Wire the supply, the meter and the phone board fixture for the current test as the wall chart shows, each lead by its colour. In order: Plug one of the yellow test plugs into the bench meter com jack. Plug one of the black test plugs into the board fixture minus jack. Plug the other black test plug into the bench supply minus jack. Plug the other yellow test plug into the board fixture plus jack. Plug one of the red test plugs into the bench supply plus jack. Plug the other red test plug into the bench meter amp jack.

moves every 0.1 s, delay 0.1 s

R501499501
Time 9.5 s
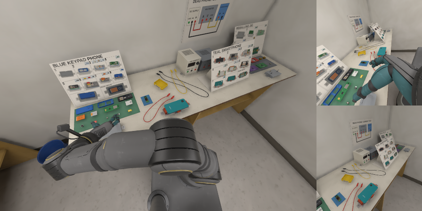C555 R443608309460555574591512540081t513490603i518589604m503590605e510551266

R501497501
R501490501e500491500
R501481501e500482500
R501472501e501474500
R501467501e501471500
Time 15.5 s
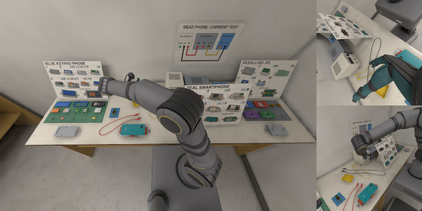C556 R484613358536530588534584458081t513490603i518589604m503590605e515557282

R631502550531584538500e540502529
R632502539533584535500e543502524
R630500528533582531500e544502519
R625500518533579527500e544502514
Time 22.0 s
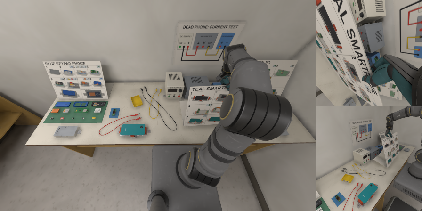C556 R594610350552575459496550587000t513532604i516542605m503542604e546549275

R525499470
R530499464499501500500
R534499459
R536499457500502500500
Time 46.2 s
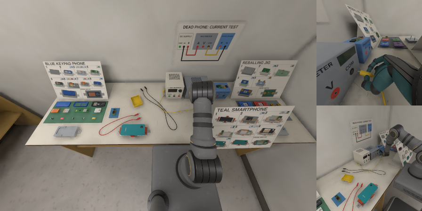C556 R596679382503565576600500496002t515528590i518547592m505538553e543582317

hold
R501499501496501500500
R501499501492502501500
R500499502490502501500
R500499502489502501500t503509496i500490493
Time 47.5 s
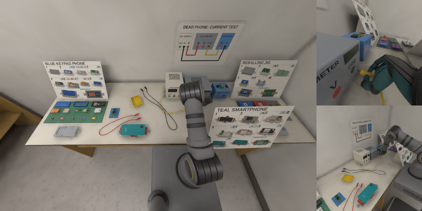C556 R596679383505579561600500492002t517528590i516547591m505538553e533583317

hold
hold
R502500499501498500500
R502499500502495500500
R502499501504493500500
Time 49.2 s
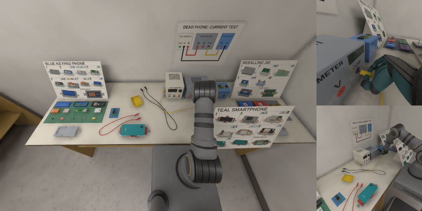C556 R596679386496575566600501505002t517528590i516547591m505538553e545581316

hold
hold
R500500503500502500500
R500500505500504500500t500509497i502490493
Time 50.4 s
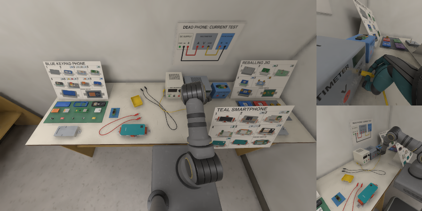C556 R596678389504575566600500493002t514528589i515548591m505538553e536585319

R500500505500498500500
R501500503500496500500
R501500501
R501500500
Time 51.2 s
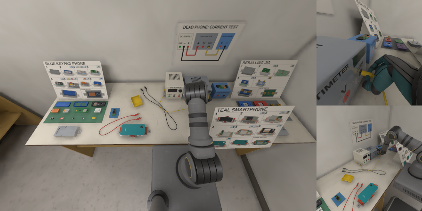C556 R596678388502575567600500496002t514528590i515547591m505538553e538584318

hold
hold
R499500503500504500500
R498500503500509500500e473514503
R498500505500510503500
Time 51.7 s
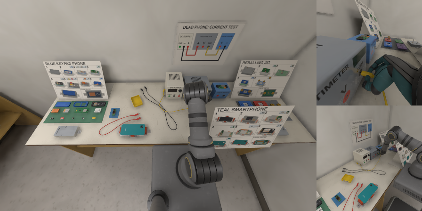C556 R596678389503575566600500496002t514528590i515547591m505538553e537584319

R498500508500509506500
R499500509500505509500
R499500510500503511500
R500500510500501511500
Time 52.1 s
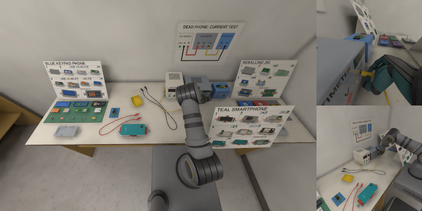C556 R596678389506575566599505486002t513529590i515548591m505538553e531587319

R500501508500500511500t505519488i504481486
R502502501500498508500e521490498
R501501499501496505500
R501500498501496502500
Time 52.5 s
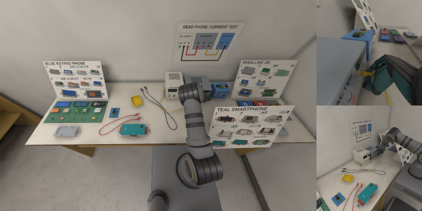C556 R595678390498575566598515485002t512529589i516548591m505538553e534586319

hold
hold
R500499501t504516490i503484489m500500499
Rt503512493i502488492
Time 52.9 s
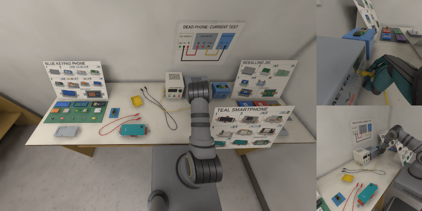C556 R595679389495575566598517489002t513529590i516548591m505538553e541582317

Rt503508496i502491495
Rt503509495i502490494
R500499502t503512493i501488492
Rt503514492i499486491
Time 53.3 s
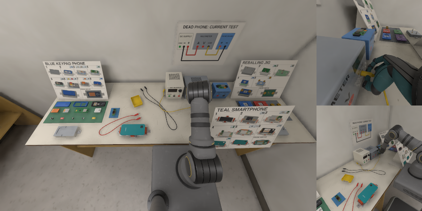C556 R596679389495575566598517489002t513528590i520548592m505538552e540582318

Rt504516490i498485489m500500501
Rt505518489i502482487
Rt505516491i503484489
Rt504513494i503487492
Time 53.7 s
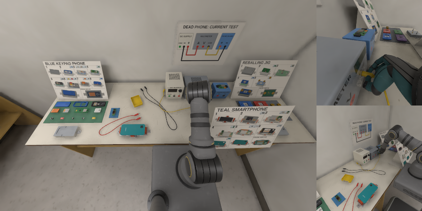C556 R595678390494575566598517489002t512529589i515548592m505538553e540583318

Rt501504498i501495497
Rt500499500i499500500
Rt500498500i500501500
Rt500498500i500502500
Rt500497500i500503500
Rt500497500i500503499
hold
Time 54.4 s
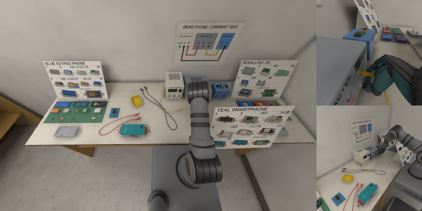C556 R595678390494575566598517489005t512526589i515550592m505538553e540583318

Rt501500501i499503500m500499503
Rt502501501m500500505
Rt502501501m500500505
Rm500500505
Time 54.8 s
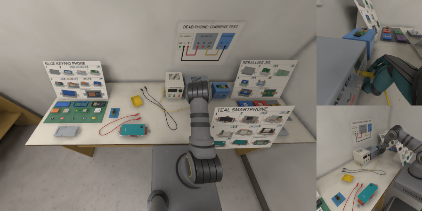C556 R595678390494575566598517489008t512525590i515554592m505537555e540583318

Rt501500500m500500503
Rt501500500m500500503
Rm500500503
R500500500t500497500i500503500m500500504
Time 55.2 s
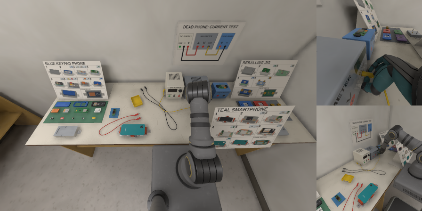C556 R596678390494575566598517489008t514525590i515554592m505537559e540583318

R500498498t500495500i500504500m500500504
R500495496m500500504
R501486492
R501475490m500500502
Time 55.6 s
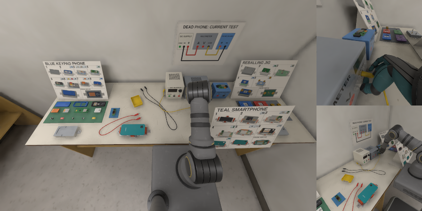C556 R595678389494575566598517489014t514521590i514558592m505537563e540582317

R502464490m500500499
R501459493m500500498
R501456498
R499453504
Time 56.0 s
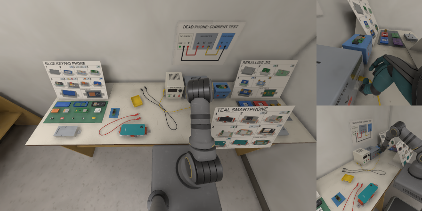C556 R596669386495575566598517489015t514520590i514558592m505537564e537576313

R498453509
R498457510
R499466509
R500475507
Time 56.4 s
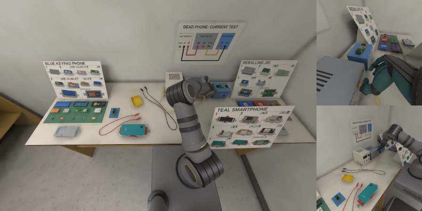C556 R596655388494575566598518489015t514520590i514558592m505537563e521580312

R500483505
hold
hold
hold
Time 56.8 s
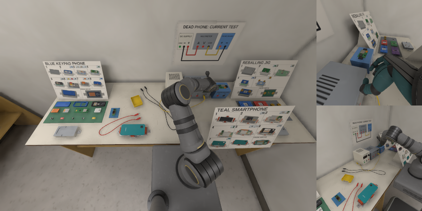C556 R595649390494575566598517489015t514520590i514558592m505537563e517581312

hold
R501497497
R501493492
R501484480
R501475468
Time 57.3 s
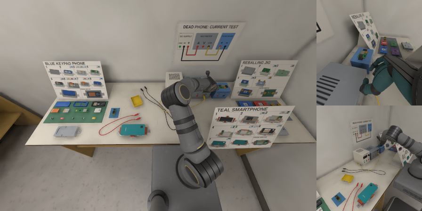C556 R595648389494575566598517489015t514520590i514558592m505537563e517580311

R501468460
R501466456
R501469459
R501474464
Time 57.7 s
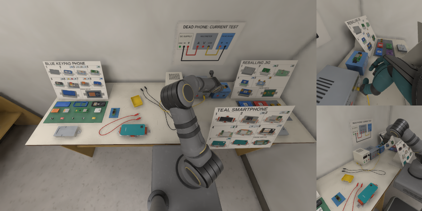C556 R596639378495575566598517489015t514520590i514558592m505537563e516570303

R501481473
R501487481
hold
R500496495
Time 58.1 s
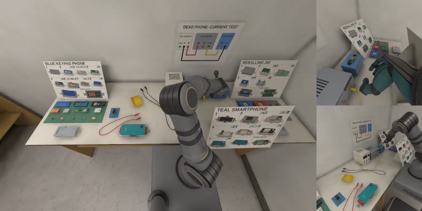C556 R596632369495575566598517489015t514520590i514558592m505537563e515563294

hold
hold
hold
hold
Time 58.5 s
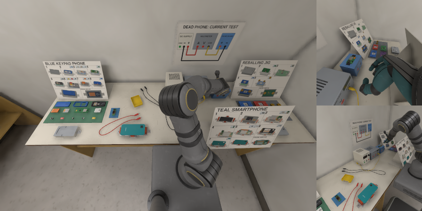C556 R596631367494575566598517489015t514520590i514558592m505537563e515562293

R497500507500498499500
R487499523501492496500e498503504
R469498546502484493500e496507508
R446499570503475489500e494512512
R419504589505467486500e492516515
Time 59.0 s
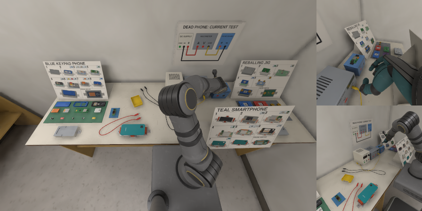C556 R592631373492575566599514495015t514520590i514558592m505537563e514563294

R392511599506462484500e491520517
R367519598507460485500e491523519
R348526587506461488500e492525519
R338531569505465493500e493526519
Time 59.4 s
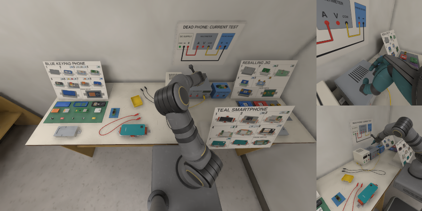C556 R563634401480574565595498532015t514520590i514558592m505537563e511570299

R338533549503470498500e492528518
R348532529500475502500e491529517
R366528513497480505500e492527514
R389523502495484506500e494523511
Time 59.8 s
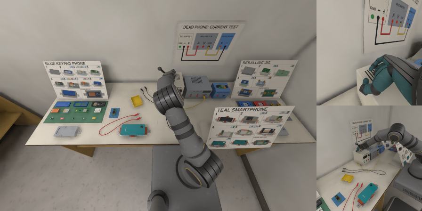C556 R514644419463573557578490562015t514520590i514558592m505537563e510577305

R416517496495488506500e495518508
R444510495496492505500e497512505
R470504496e499506502
Re500502501
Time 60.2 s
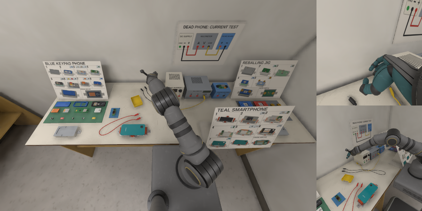C556 R484650419452573548568498573015t514520590i514558592m505537563e508584308

hold
R499499500500499501500
hold
hold
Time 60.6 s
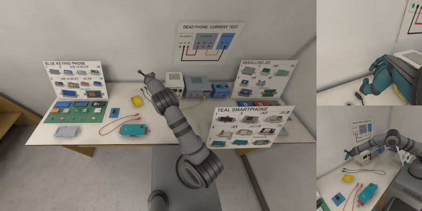C556 R480651419450573546567499574015t514520590i514558592m505537563e508584309

R503496498
R506494495
R510495489
R513502484
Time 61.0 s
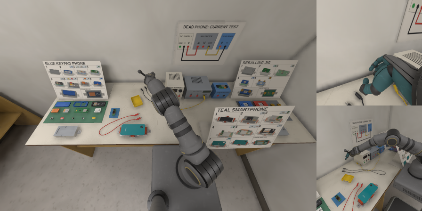C556 R480650418449573546567500574015t514520590i514558592m505537563e508583308

R512521486
R510542492499500500500
R505558499
R501563504
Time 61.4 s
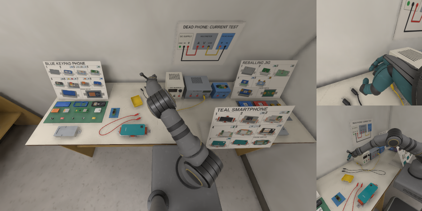C556 R484655414449573546567500575015t514520590i514558592m505537563e503584305

R497558507
R494550508
R492538508
R493526508
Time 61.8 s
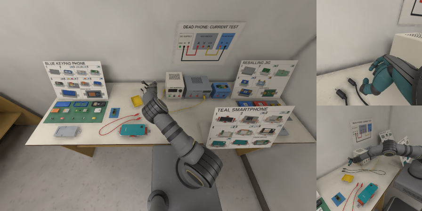C556 R483673416449573545567500575015t514520590i514558592m505537563e498599307

R494516507
R496508505
R498504503
hold
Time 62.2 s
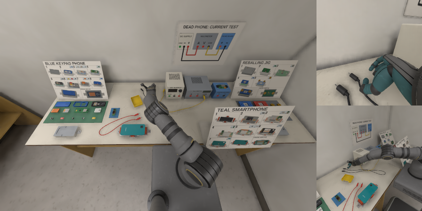C556 R481680418449573545567500574015t514520590i514558592m505537563e500606310

hold
hold
R500499500
hold
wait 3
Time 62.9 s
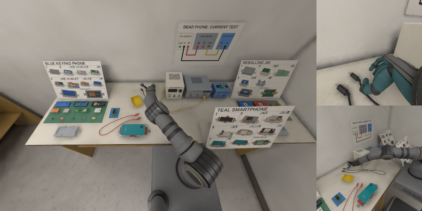C556 R480680419449573545567500575015t514520590i514558592m505537563e500607310

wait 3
R501499500
hold
hold
R496500504
R491501508500499500500
R485505514500498500500
R482508517500497501500
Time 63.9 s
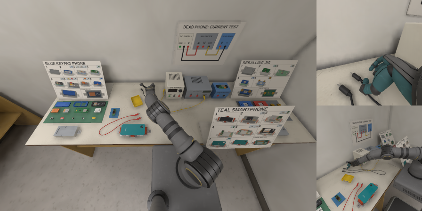C556 R479681420449573545566500575015t514520590i514558592m505537563e502608312

R485512515
R491514512501498501500
R497513507
R500511503
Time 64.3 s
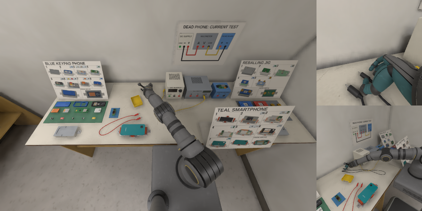C556 R474685424448573544564500577015t514520590i514558592m505537563e509617316

hold
R501503500
hold
hold
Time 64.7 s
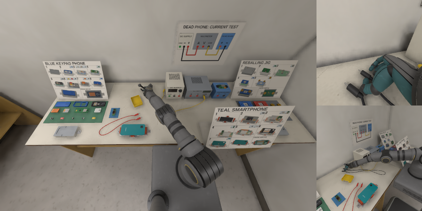C556 R474687425447573544564500577015t514520590i515558592m505537563e511622317

Ri499501500
hold
Rt500503500i500497500
Rt500505500i500495500
hold
Ri500495500
